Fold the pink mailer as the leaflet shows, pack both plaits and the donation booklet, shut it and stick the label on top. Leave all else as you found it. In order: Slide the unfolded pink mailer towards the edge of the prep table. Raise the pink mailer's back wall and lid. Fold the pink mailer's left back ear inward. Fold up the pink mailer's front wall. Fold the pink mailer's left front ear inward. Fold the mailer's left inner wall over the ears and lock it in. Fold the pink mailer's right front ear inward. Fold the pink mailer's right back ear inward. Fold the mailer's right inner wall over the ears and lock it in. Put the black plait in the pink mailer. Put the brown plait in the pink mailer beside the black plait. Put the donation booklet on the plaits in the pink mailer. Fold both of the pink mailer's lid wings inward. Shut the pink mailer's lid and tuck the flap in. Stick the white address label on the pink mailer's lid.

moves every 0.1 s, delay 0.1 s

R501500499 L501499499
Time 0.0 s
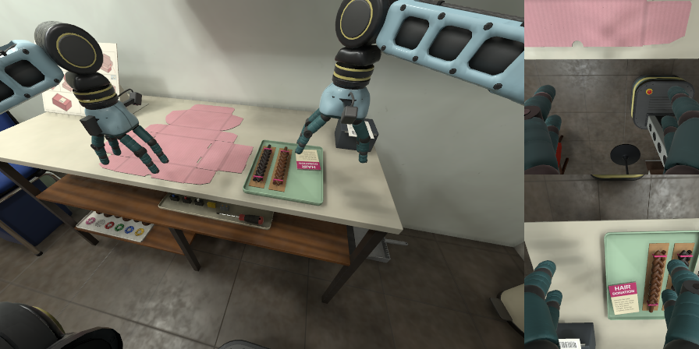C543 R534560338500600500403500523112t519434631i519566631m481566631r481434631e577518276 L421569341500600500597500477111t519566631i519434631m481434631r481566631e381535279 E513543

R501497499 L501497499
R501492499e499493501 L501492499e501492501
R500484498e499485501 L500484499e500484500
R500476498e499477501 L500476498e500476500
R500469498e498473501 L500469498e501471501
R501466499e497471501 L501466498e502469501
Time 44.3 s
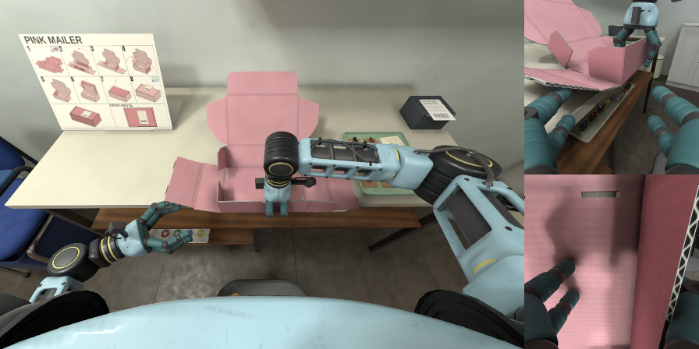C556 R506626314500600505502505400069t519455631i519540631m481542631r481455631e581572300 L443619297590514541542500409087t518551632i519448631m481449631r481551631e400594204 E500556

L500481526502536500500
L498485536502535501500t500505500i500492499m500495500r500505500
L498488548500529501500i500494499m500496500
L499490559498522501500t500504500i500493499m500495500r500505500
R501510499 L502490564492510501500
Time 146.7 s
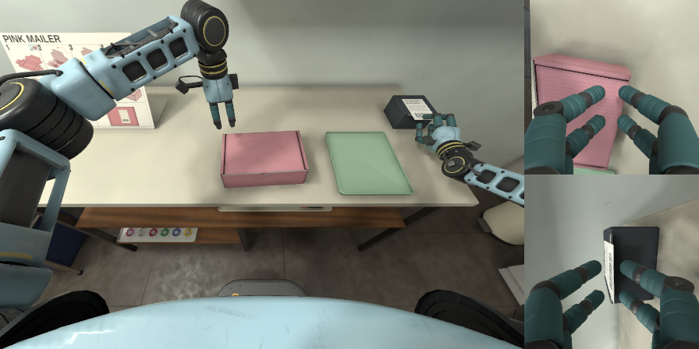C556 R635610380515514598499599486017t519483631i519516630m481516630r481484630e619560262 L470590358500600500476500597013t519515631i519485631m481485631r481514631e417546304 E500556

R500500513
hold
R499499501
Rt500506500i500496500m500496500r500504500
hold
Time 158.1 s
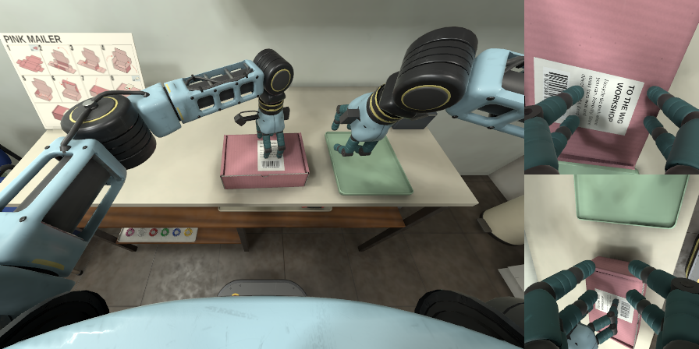C556 R544579332496590544506544410033t519476631i519525631m481524631r481476631e613538273 L501607351500600502475498597068t519545631i519461631m481457631r481545631e438553307 E500556

L499503495t500502500i500483499m500499500r500499500
L499503495t500499500i500495500
L499503495t500501500i500502500m500493500r500502500
L499503494502500501500i500506500m500491500
L499503494t500503500i500502500m500486500r500505500
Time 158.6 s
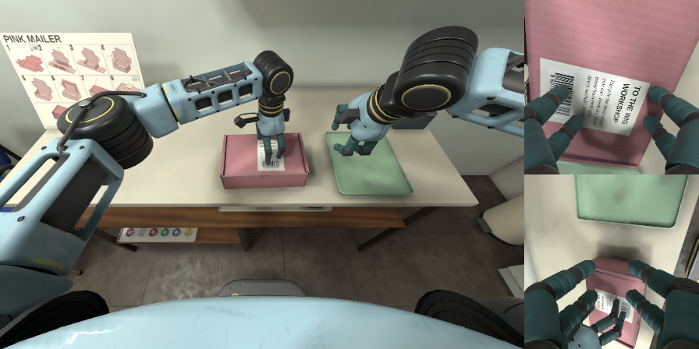C556 R544579332496590544506544410033t519476631i519525631m481524631r481476631e613538273 L501607349500600503475497597079t519547631i519451630m481459630r481546631e436553307 E500556

L499503495m500485500
L499503495m500485500r500503500
Lm500488499
hold
Li500499501m500499500
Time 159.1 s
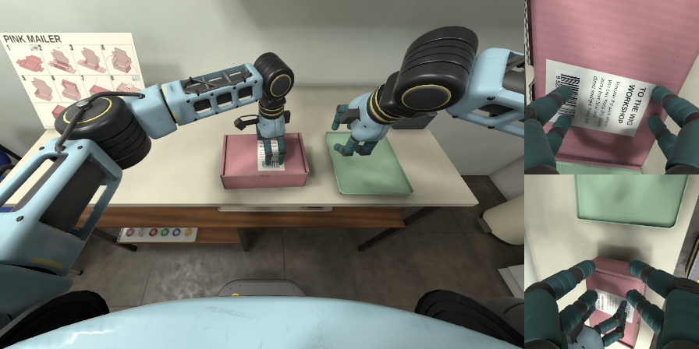C556 R544579332496590544506544410033t519476631i519525631m481524631r481476631e613538273 L501607348500600503475497597080t519549631i519452630m481444630r481549631e436553307 E500556

Lm500505501
Li500498501m500507501
Li500497501
hold
R498500500 Li500496501
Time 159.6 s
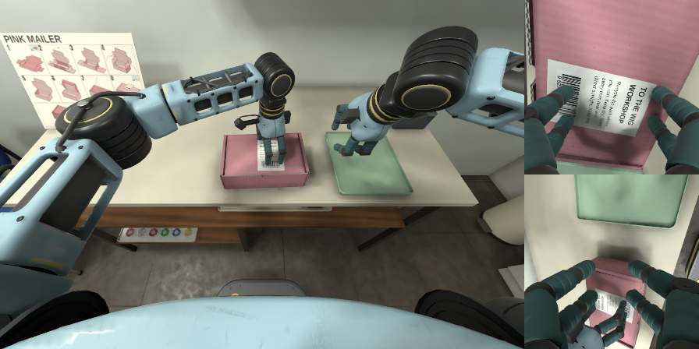C556 R544579332496590544506544410033t519476631i519525631m481524631r481476631e613538274 L501607348499600503475497597080t519549631i519453631m481450631r481549631e436553307 E500556

hold
Lm500501500
Li500495500
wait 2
L496479498500500500500t500507500i500487499m500493500r500507500
L490458496498500500500i500485499
L474446493498500499500i500491499m500494500
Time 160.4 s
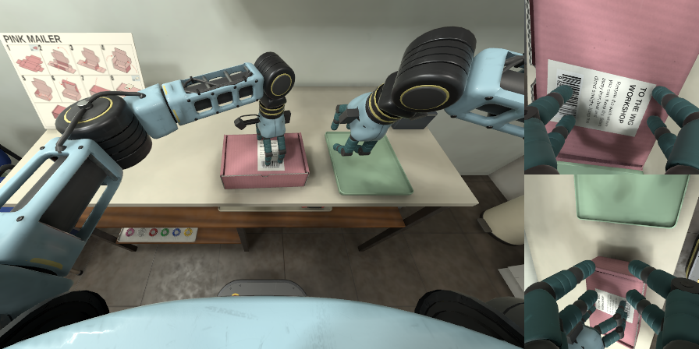C556 R544579332496590544506544410033t519476631i519525631m481524631r481476631e613538274 L501604348499600502475498597090t519553631i519446631m481448631r481552631e435551307 E500556

L456452489i500499500e459480496
L440462487i500503500e446485492
L431469487499500500500i500504500e440489486
L429473486e442491482
L428475486
